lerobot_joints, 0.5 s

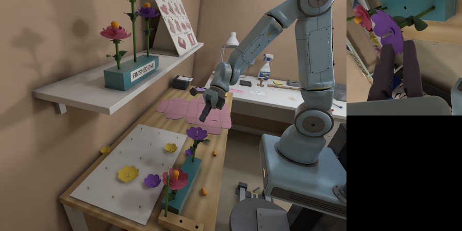R joints 15 16 25 132 65 37 123, 456 165 199, 25 64 -72, -7 -73 -68, 12. Torso joints 481. Base. Camera 390 753 535, 25 -83 -50, -95 -32 6
{"j1.pos": 14.5, "j2.pos": 16.2, "j3.pos": 24.7, "j4.pos": 132.0, "j5.pos": 65.1, "j6.pos": 36.8, "j7.pos": 122.9, "grip.pos": 17, "t1.pos": 480.6, "forward.pos": 0.0, "left.pos": 0.0, "turn_left.pos": 0.0}

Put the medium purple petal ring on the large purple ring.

{"j1.pos": 10.4, "j2.pos": 18.1, "j3.pos": 21.4, "j4.pos": 124.8, "j5.pos": 55.8, "j6.pos": 31.9, "j7.pos": 131.5, "grip.pos": 72, "t1.pos": 480.6, "forward.pos": 0.0, "left.pos": 0.0, "turn_left.pos": 0.0}
